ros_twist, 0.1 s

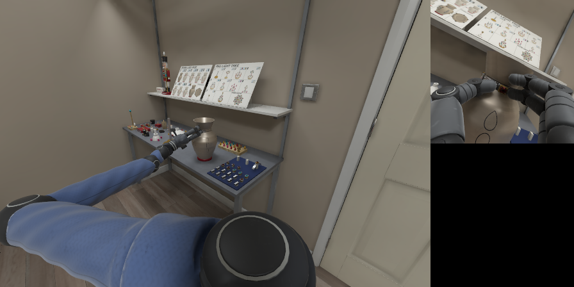R 489 -992 970, -41 -87 27, -79 48 38, 21, tips 0 -23 158, 15 20 160, -15 21 160. Base. Head -72 22. Camera 85 -94 1284, 28 -88 -39, -95 -31 0

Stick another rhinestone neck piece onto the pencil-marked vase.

twist: {linear: {x: 0.000, y: 0.000, z: 0.000}, angular: {x: -0.03, y: 0.02, z: -0.12}}
gripper: {position: 0.021}
thumb: {thumb_x: 0.000, thumb_y: 0.000, thumb_z: 0.000}
index: {index_x: 0.000, index_y: 0.000, index_z: 0.000}
middle: {middle_x: 0.000, middle_y: 0.000, middle_z: 0.000}
cmd_vel: {linear: {x: 0.000, y: 0.000}, angular: {z: 0.00}}
head: {pan: 0.00, tilt: 0.00}
